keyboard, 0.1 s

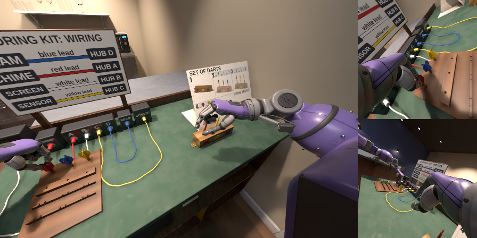R 76 259 280, -63 77 -7, -76 -60 23, 10, tips 15 29 124, 15 65 125, 7 44 74, -10 40 66. L -454 371 223, 2 100 8, -29 8 -95, 0, tips 15 -38 124, 16 -54 125, 6 -44 66, -10 -41 58. Base. Head -24 38. Camera 429, 0 62 79, 100 0 0

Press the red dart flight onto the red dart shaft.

L> d1 r9
